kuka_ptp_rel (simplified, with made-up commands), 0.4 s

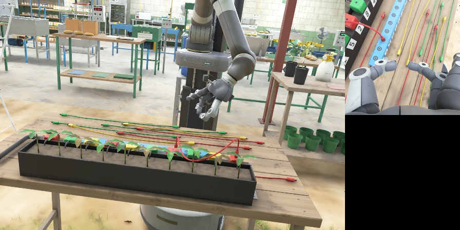R joints -17 46 28 111 133 -70 74, 518 191 159, 27 -48 -83, -81 -58 8, 24, tips 0 -25 158, 30 125 157, 0 23 160, -30 125 157. Torso joints 875. Base. Camera 1640 534 572, -87 -36 -34, -41 91 9

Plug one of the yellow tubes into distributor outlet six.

PTP_REL {A1 15.09, A2 -0.24, A3 6.22, A4 2.90, A5 3.47, A6 11.35, A7 -11.70}
GRIP(24.1)
